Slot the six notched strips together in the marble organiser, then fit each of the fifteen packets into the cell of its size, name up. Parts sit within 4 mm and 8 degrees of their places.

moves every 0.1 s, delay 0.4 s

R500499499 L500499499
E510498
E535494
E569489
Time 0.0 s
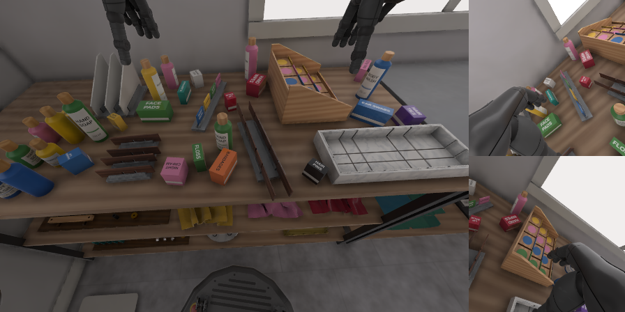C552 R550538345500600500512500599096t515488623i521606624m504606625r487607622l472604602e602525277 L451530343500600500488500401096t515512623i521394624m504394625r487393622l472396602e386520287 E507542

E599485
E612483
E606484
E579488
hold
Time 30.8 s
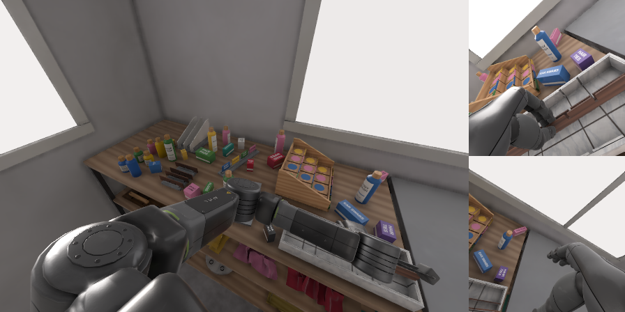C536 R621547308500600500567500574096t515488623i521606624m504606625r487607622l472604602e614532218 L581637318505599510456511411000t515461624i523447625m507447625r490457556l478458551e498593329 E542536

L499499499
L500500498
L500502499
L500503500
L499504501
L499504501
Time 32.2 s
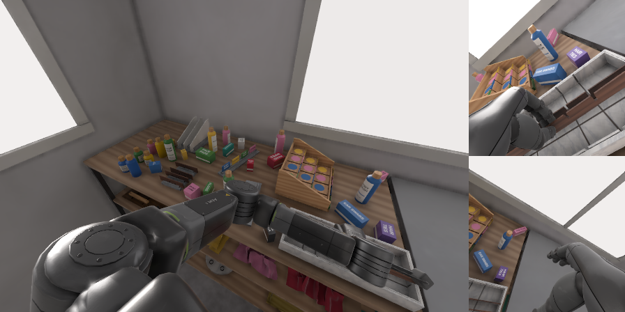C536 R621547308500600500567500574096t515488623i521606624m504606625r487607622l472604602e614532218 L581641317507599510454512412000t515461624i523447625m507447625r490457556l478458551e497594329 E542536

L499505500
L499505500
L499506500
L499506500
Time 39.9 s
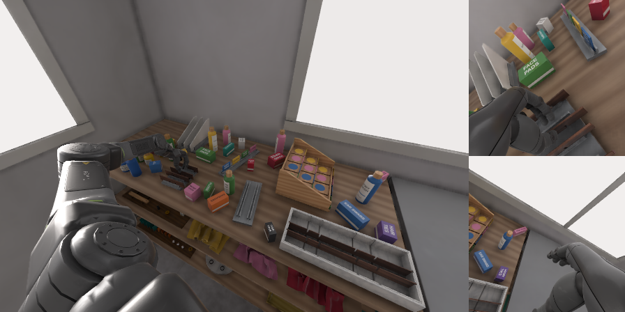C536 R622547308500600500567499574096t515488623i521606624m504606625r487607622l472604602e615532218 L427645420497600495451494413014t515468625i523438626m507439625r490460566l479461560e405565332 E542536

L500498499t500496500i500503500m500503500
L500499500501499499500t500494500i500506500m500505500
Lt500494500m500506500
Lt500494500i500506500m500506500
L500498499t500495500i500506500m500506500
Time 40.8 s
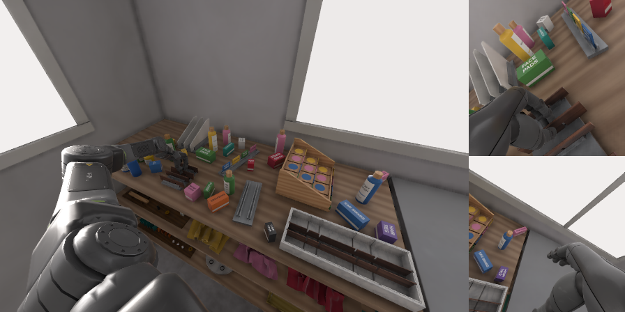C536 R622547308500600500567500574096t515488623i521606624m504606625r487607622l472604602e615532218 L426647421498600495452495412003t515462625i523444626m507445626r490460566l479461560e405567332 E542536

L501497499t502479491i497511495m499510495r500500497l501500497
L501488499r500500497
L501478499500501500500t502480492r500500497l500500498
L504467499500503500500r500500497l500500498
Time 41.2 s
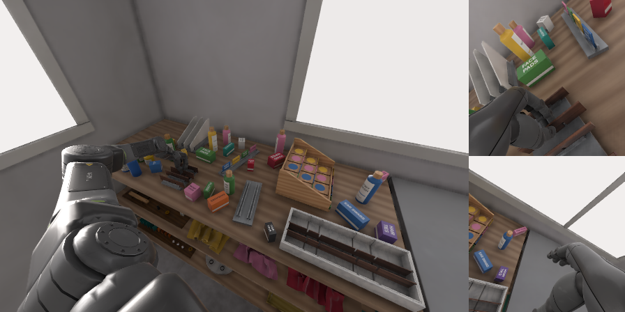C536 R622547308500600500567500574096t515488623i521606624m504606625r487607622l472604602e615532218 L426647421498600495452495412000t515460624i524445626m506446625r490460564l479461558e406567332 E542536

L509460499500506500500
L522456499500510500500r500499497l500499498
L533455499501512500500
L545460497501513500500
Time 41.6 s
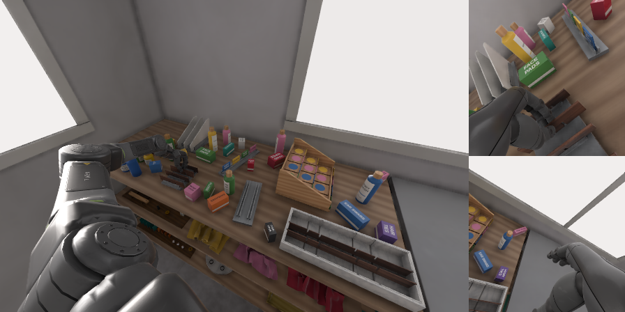C536 R622547308500600500567500574096t515488623i521606624m504606625r487607622l472604602e615532218 L427644421498600495452495413000t515460624i523445625m506446625r491460561l479461555e405565332 E542536

L551465494501512500500r499499499l500499499
L556472490500512500500e509499508
L557476488500512499500
L558479485500512499500r500499499l500499499
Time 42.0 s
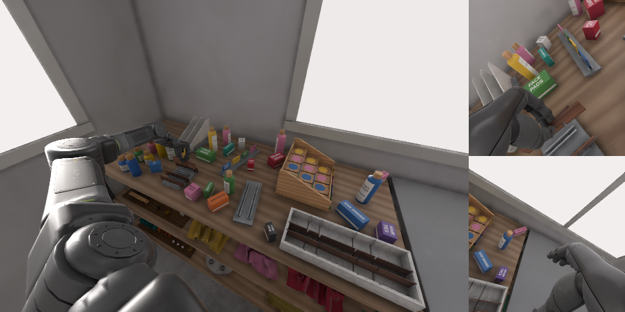C536 R622547308501600500567499574096t515488623i521606624m504606625r487607622l472604602e615532218 L434629421497600496442495419000t515460624i523445625m506447625r491459558l479460552e403561331 E542536

L557483483500512499500
L558484480500512500500
L557486479500512500500
L557487477500511499500
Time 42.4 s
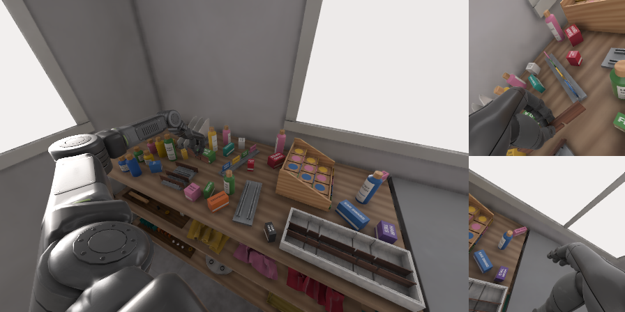C536 R622547308500600500567500574096t515488623i521606624m504606625r487607622l472604602e615532218 L454617418497600497430496429000t515460624i523445625m506447625r490458557l478459552e406560333 E542536

L557488476501511499500
L557489474501512499500
L556490473500512499500
L555492471500512499500e525504512
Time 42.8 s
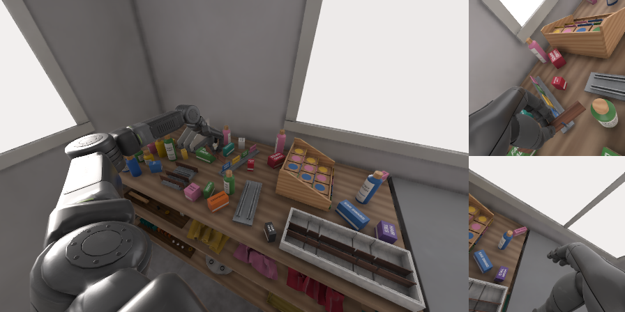C536 R622547308500600500567500574096t515488623i521606624m504606625r487607622l472604602e615532218 L478611411496600498418496442000t515460624i523445625m506447625r490458556l478458551e413563338 E542536

L554493470500511499500e527503512
L553494469500511500500e528503511
L553495468500511500500
L553495467501512499500
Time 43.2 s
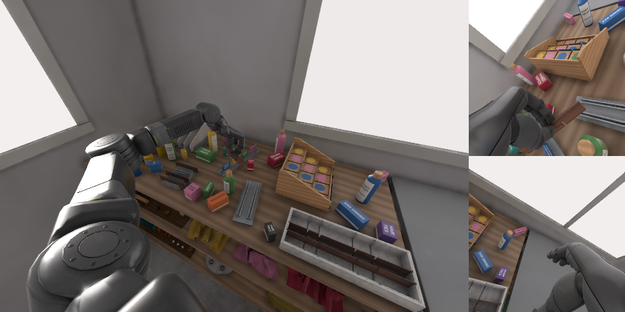C536 R622547308500600500567500574096t515488623i521606624m504606625r487607622l472604602e615532218 L497608403497600499411497454000t515460624i523445625m506447625r490458556l478458551e419565342 E542536

L553496465500512499500
L551497464500511499500
L550498463500511499500
L549499462501511499500e536504505
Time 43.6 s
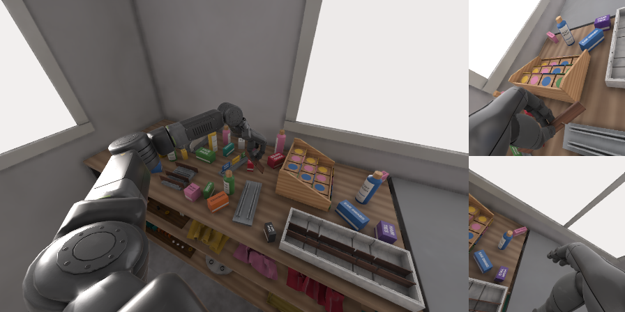C536 R622547308500600500567500574096t515488623i521606624m504606625r487607622l472604602e614532218 L518606392497600499406497467000t515460624i523445625m506447625r490458556l478458551e430566346 E542536

L549500461501512499500e539502504
L548501460500512500500e540502502
L547502460500511499500e541504500
L545504458500511499500e540505498
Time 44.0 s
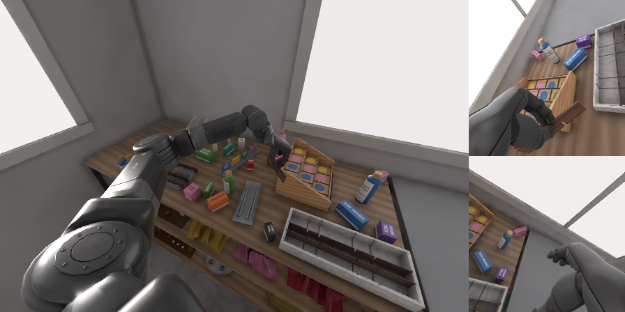C536 R621547308500600500567500574096t515488623i521606624m504606625r487607622l472604602e614532218 L537606379498600500402498482000t515460624i523445625m506447625r490458556l478458551e443569349 E542536

L543506458500511499500
L542507456500512499500
L541509455500512499500
L539512454500512499500
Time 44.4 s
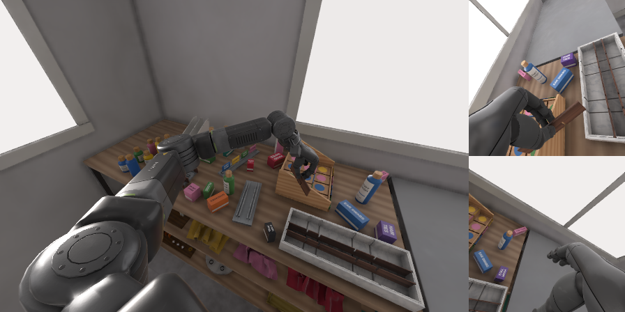C536 R621547308500600500567500574096t515488623i521606624m504606625r487607622l472604602e614532218 L556606364499600500400499498000t515460624i523445625m506447625r490458556l478458551e457570350 E542536

L537515453500512499500
L534519453500512499500t501480492r500499500
L530523454500512499500e534509485
L526530456500512499500e530513483
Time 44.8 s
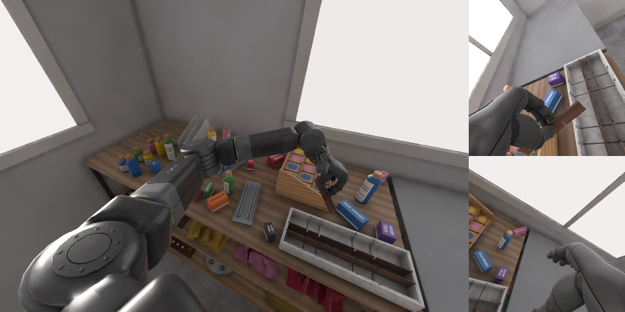C536 R621547308500600500567500574096t515488623i521606624m504606625r487607622l472604602e614532218 L574610346500600500401500515000t515460624i523445625m506447625r490458556l478458551e476574346 E542536

L521536461500512499500
L513538471500511499500
L506535482500509499500
L501527492500506500500
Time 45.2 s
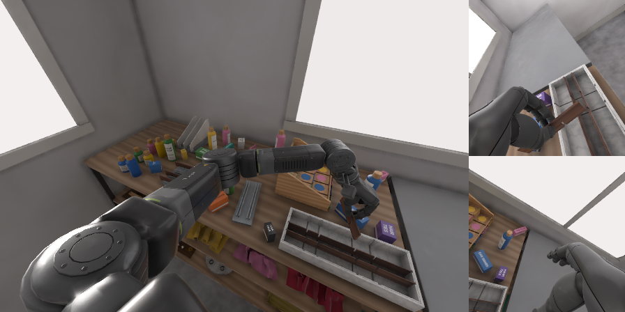C536 R621547308500600500567500574096t515488623i521606624m504606625r487607622l472604602e614532218 L586617330500600500404500529000t514460624i523446625m506447625r490457556l478458551e486577342 E542536

L499519497
L499509500
hold
hold
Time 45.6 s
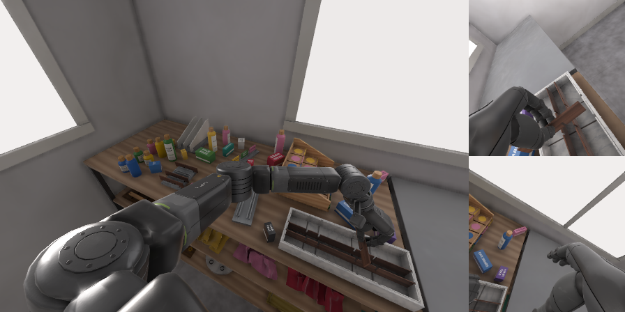C536 R621547308500600500567500574096t515488623i521606624m504606625r487607622l472604602e614532218 L592631319501600500409501542000t514460624i523446625m506447625r490457556l478458551e494584336 E542536

hold
hold
hold
L497499501
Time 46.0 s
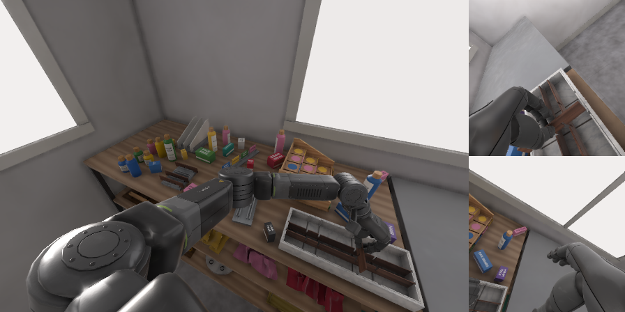C536 R621547308500600500567500574096t515488623i521606624m504606625r487607622l472604602e614532218 L593636318500600500411500545000t514460624i523446625m506447625r490457556l478458551e494586334 E542536

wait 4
L498499498501503498500
L497499497502506496500
L497500497501506497500
hold
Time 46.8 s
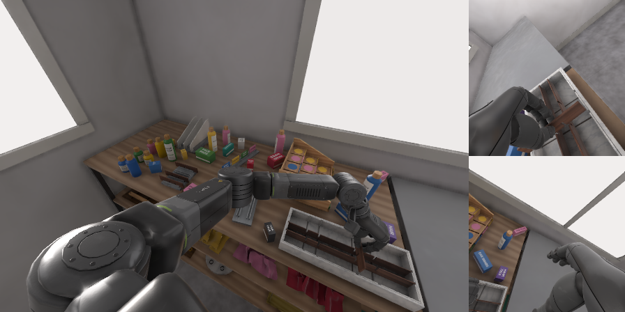C536 R621547308500600500567500574096t515488623i521606624m504606625r487607622l472604602e614532218 L592636318501600500410500545000t514460624i523446625m506447625r490457556l478458551e494586335 E542536

L499501499501501499500
L500502499502500499500
L499503498502500499500
L499502498502500499500
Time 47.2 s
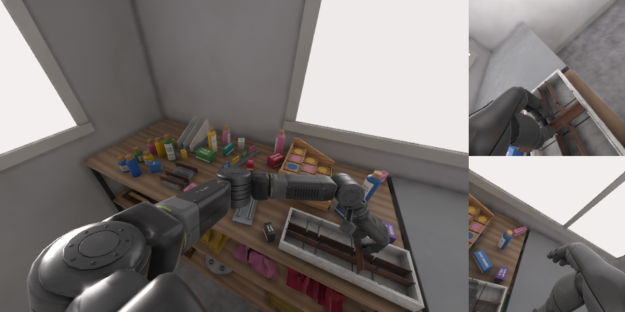C536 R621547308500600500567500574096t515488623i521606624m504606625r487607622l472604602e614532218 L592636317504600502413502549000t514460624i523446625m506447625r490457556l478458551e493587335 E542536

L499502498
L499501499500501500500
L499501499498502501500
L499501499497502501500
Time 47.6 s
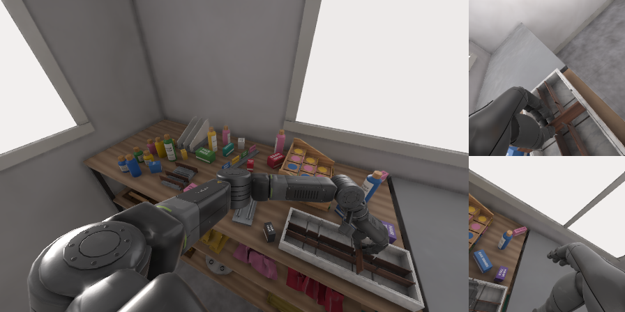C536 R621547308500600500567500574096t515488623i521606624m504606625r487607622l472604602e614532218 L592637317505600503414502550000t514460624i523446625m506447625r490457556l478458551e493588335 E542536

L500502499497502501500
L500502500497501501500
L499503501498500501500
L498504502499499501500
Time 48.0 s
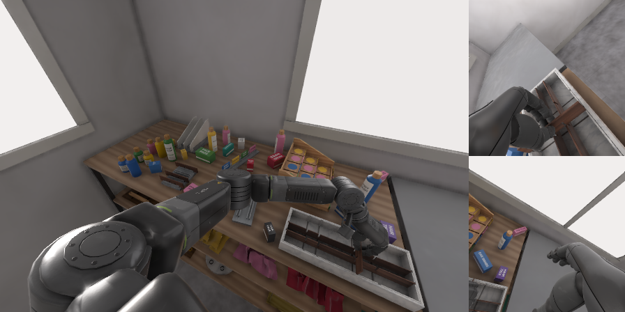C536 R621547308500600500567500574096t515488623i521606624m504606625r487607622l472604602e614532218 L592638317505600503414502552000t514460624i523446625m506447625r490457556l478458551e493588334 E542536

hold
hold
L499500500500499500500
hold
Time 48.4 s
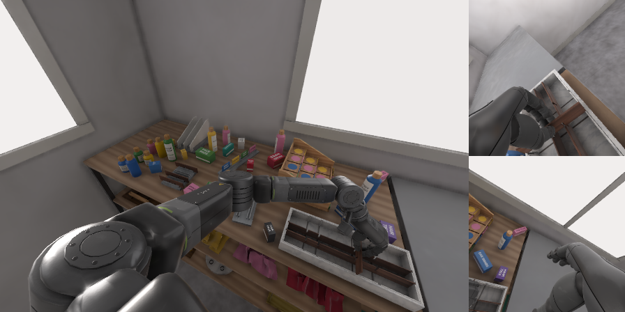C536 R621547308500600500567500574096t515488623i521606624m504606625r487607622l472604602e614532218 L592639317503600500415503552000t514460624i523446625m506447625r490457556l478458551e494589333 E542536

hold
hold
L499500500
L499502500
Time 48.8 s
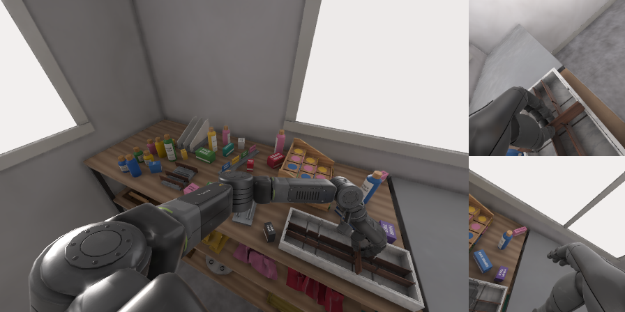C536 R621547308500600500567500574096t515488623i521606624m504606625r487607622l472604602e614532218 L592640317503600499414503552000t514460624i523446625m506446625r490457556l478458551e494589333 E542536

L499504500
L499505500
L499504500
hold
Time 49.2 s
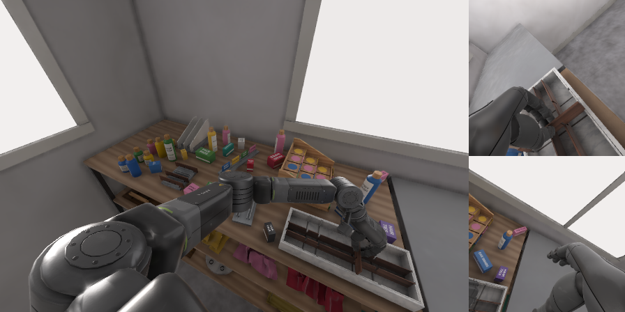C536 R621547308500600500567500574096t515488623i521606624m504606625r487607622l472604602e614532218 L592641317503600499414503551000t514460624i523446625m506446625r490457556l478458551e494589333 E542536

hold
hold
Lt502484494i499509497m500508496
Lt501494498i500503499m500503499
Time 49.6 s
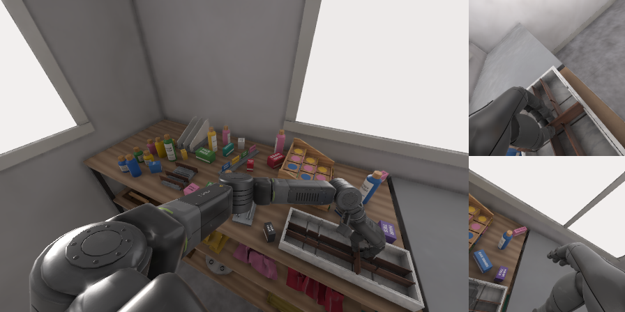C536 R621547308500600500567500574096t515488623i521606624m504606625r487607622l472604602e614532218 L592642317503600499414503551000t514460624i523446625m506446625r490457556l478458551e494590333 E542536

Lt500501500i500499500m500499500
hold
Lt500501500i499498500m500498500
Lt500502500i499498500m500498500
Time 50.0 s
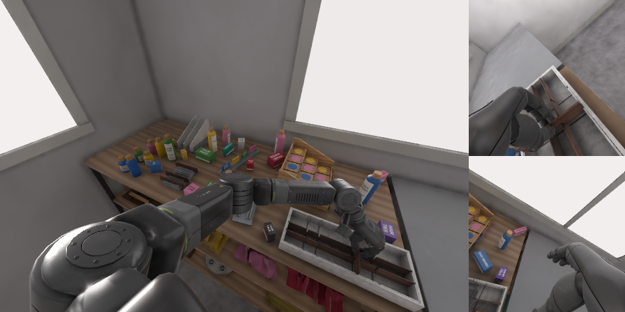C536 R621547308500600500567500574096t515488623i521606624m504606625r487607622l472604602e614532218 L592643317503600499414503551000t514460624i523445625m506446625r490457556l478458551e494590333 E542536

Lt500505500i500495500m500495500r500500501l500500501
Li501496500r500502504l500502504
Li501498500r500501503l500501503
Lr500502506l500501504
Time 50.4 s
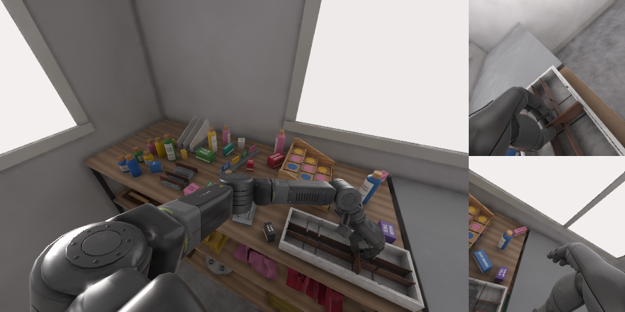C536 R621547308500600500567500574096t515488623i521606624m504606625r487607622l472604602e614532218 L592643317503600499414502551003t514462624i523443625m506444625r490457556l478458551e494590333 E542536

Lt501501500r500500504l500500503
L499496499500499500500r500500504l501502504
L499494499r500500502
L499492499500498501500r500500502l501501503
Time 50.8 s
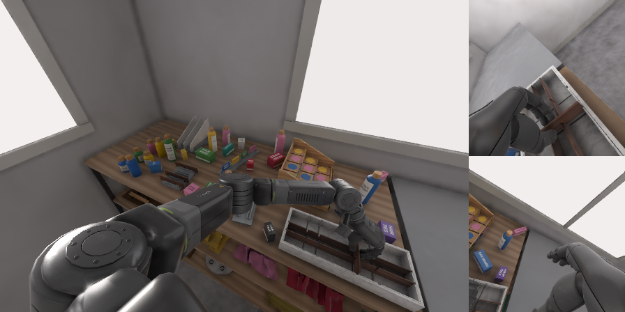C536 R621547308500600500567500574096t515488623i521606624m504606625r487607622l472604602e614532218 L592643317503600499414502551012t514466624i523439625m506440625r490458559l478459554e494590333 E542536

L498493500500497501500r500500502
L498493501501497501500r500501501
L496493502r500501501
L496493502500498501500
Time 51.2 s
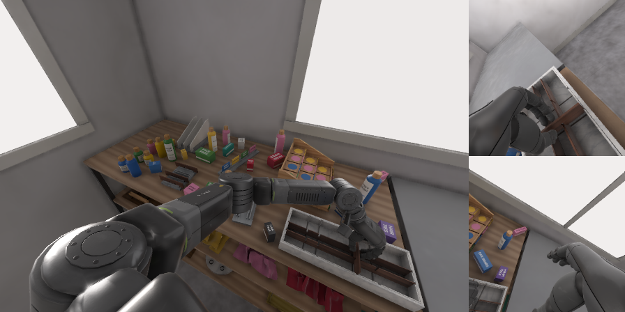C536 R621547308500600500567500574096t515488623i521606624m504606625r487607622l472604602e614532218 L592641317502600499413502550013t515467624i523439625m506440625r490459565l479461559e494589333 E542536

L495494502500498501500
L495496503
L494497503e496496505
L494498503
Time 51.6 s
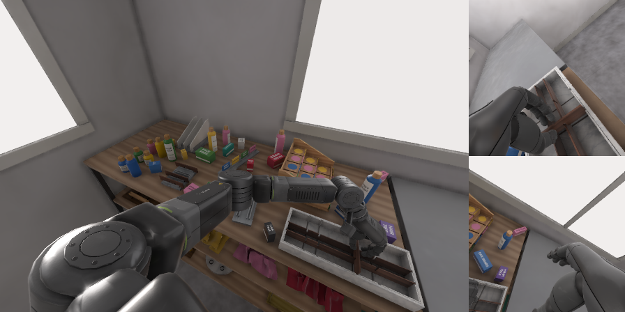C536 R621547308500600500567500574096t515488623i521606624m504606625r487607622l472604602e614532218 L592639318501600500412501548013t515467624i523439625m506440625r490460566l479461560e494588334 E542536

L495500502
L497502501
L498504500
L499505500
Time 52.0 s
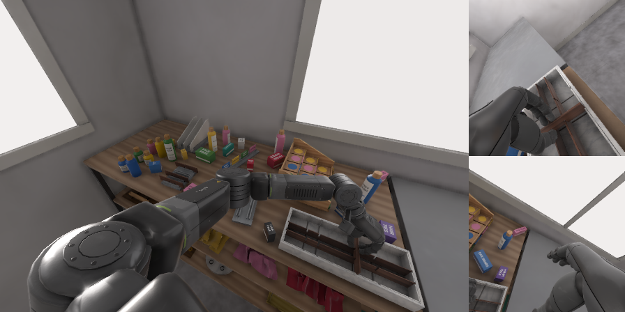C536 R621547308500600500567500574096t515488623i521606624m504606625r487607622l472604602e614532218 L590638319500600500411500546013t515467624i523439625m506440625r490460566l479461560e492587336 E542536

L499506500
L499506499
L499506499i501498501
L499505499
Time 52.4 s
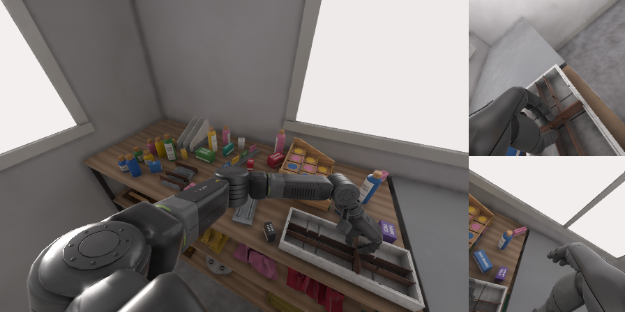C536 R621547308500600500567500574096t515488623i521606624m504606625r487607622l472604602e614531218 L589639319500600500411500546013t515467624i523440625m506440625r490460566l479461560e491587336 E542536

L499505500
L499505500i500499500
L499505500
L499505500
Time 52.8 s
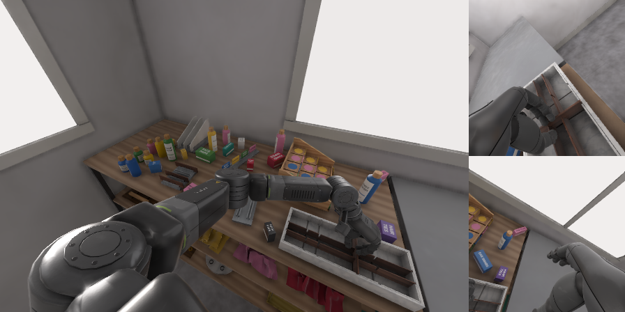C536 R621547308500600500567500574096t515488623i521606624m504606625r487607622l472604602e614531218 L589641319500600500411500546013t515467624i524440625m506440625r490460566l479461560e492588335 E542536

L498503500
L498500500m500499500
L498498501
L498496500i500498500
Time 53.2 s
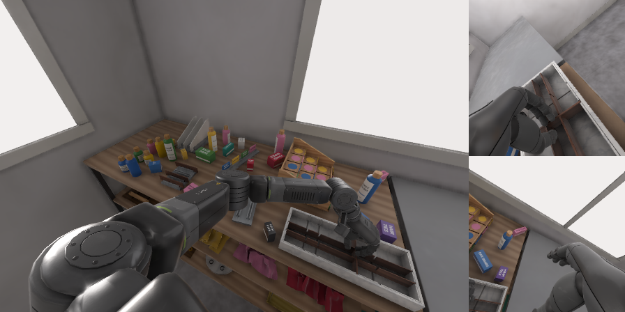C536 R621547308500600500567499574096t515488623i521606624m504606625r487607622l472604602e614531218 L590643319501600500411501546012t515467624i524440625m506440625r490460566l479461560e492589335 E542536

L498495500
Li500499500
L499497500i500500501
Li500501500
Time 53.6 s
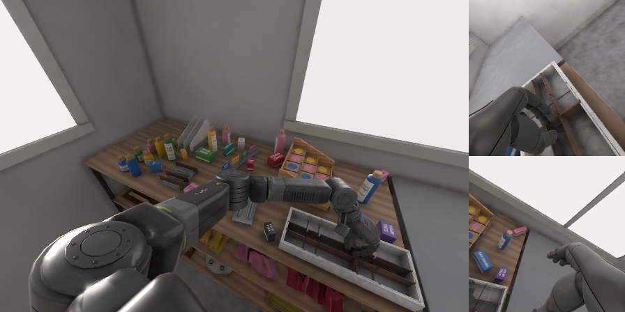C536 R621547308500600500567500574096t515488623i521606624m504606625r487607622l472604602e614531218 L589643319500600500411500546013t515467624i524440625m506439625r490460566l479461560e492589335 E542536

Li500501500
L497497502500498500500t500504500i500497500m500496500
L492492509500495500500
L483488520500491499500
L472485532500488499500
